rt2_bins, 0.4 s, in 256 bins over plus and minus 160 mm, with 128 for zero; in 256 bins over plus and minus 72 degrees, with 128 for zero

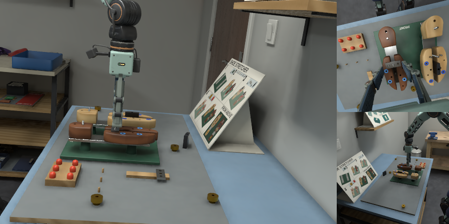R 508 -95 931, 0 0 -100, -7 100 0, 63. Base. Camera 544 -1156 1229, 10 96 -25, 99 -7 10

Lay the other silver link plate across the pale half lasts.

0 150 104 137 128 128 199 139 128 128 128
